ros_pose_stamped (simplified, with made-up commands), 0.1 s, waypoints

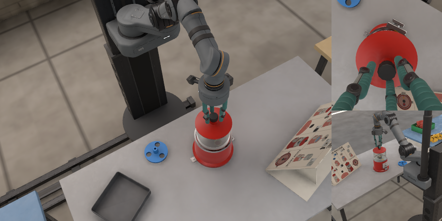R 620 52 274, 0 1 -100, -93 37 0, 42. Base. Camera 1151 -306 1305, -52 18 -83, 47 87 -11
pose: {position: {x: 0.6198, y: 0.0520, z: 0.2737}, orientation: {x: -0.561, y: 0.828, z: 0.002, w: 0.002}}
gripper: {position: 0.0420}
base: {forward: 0.0000, left: 0.0000, turn_left: 0.000}

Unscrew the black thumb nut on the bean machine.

pose: {position: {x: 0.6200, y: 0.0512, z: 0.2735}, orientation: {x: -0.447, y: 0.895, z: 0.006, w: 0.000}}
base: {forward: 0.0000, left: -0.0004, turn_left: 0.000}
